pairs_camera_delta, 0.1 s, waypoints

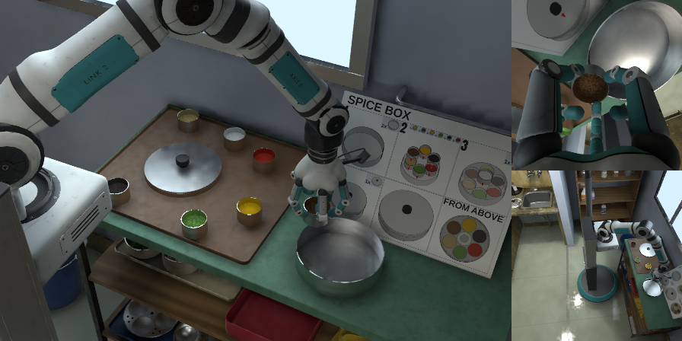R 133 82 1429, 0 76 65, -56 54 -63, 51, tips 0 -43 147, 29 -10 147, 16 22 108, -18 23 147, -26 -8 108. Base. Camera 1101, 0 -76 -65

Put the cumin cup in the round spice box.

position x=+15 y=+18 z=-11 rotation rx=-0.3 ry=+3.3 rz=+2.5 grip=-14 thumb thumb_x=+0 thumb_y=+6 thumb_z=-1 index index_x=-4 index_y=+1 index_z=-1 middle middle_x=+0 middle_y=+0 middle_z=+0 ring ring_x=+5 ring_y=-10 ring_z=-4 little little_x=+1 little_y=+0 little_z=+1 | base forward=+0 left=+0 turn_left=+0.0
